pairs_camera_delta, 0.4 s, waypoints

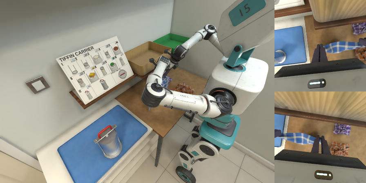R 228 -137 1045, -22 50 84, 71 -51 49, 9. L 99 -42 955, -22 50 84, 70 -51 49, 2. Base. Camera 900, -5 -73 -69

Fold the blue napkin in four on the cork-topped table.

R: position x=+25 y=+39 z=+5 rotation rx=-1.2 ry=+0.9 rz=-1.2 grip=-2 | L: position x=+24 y=+38 z=+5 rotation rx=-1.3 ry=+1.1 rz=-1.1 grip=+1 | base forward=+0 left=+0 turn_left=+0.0
